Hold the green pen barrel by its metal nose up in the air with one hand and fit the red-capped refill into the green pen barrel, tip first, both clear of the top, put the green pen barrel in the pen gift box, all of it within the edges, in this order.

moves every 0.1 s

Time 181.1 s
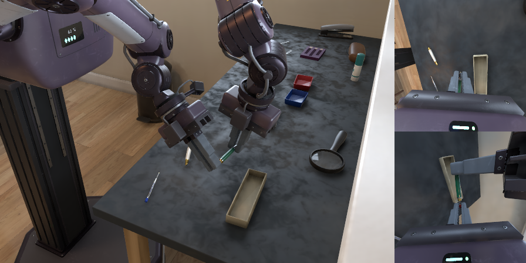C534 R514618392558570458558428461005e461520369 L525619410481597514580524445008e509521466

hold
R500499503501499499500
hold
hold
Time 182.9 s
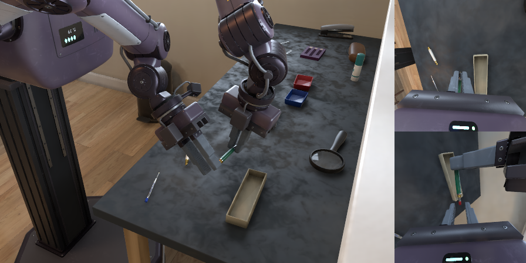C534 R512618389559570459558428461023e459519366 L525619409480597513580524445008e510521467

R488498485 L499500501489496507500
R487495484 L502499500485495508500
R487493483 L505500498482493507500
R488493484 L512504493482490501500
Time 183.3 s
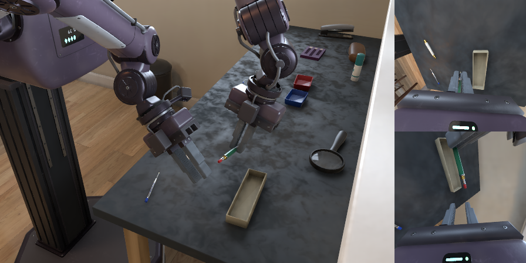C534 R507616381559569459558428461023e452517359 L526619409469595490582521446008e519525483

R490494487 L519510488485488494500
R493496492 L520518487489488491500e507515514
R497497496 L517524488493490490500
L511523493497494493500
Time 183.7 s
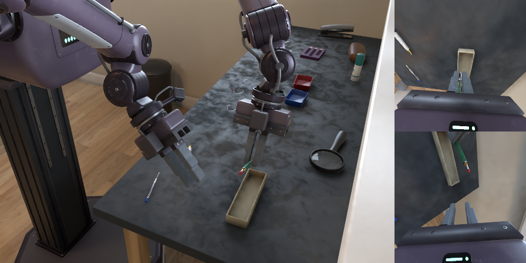C534 R504615377559569459558428461023e447515354 L535627403483594470591503458008e523531491

L504519498499497497500
L501511500
hold
hold
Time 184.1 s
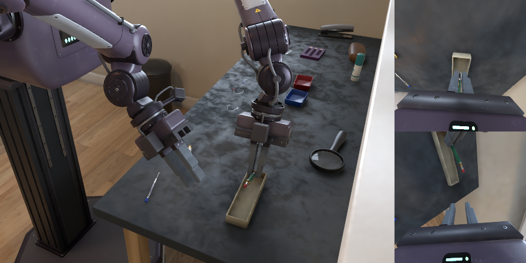C534 R504615377559570459558428461023e447515354 L536632403486594469592500461008e523535491

hold
hold
L499500500
hold
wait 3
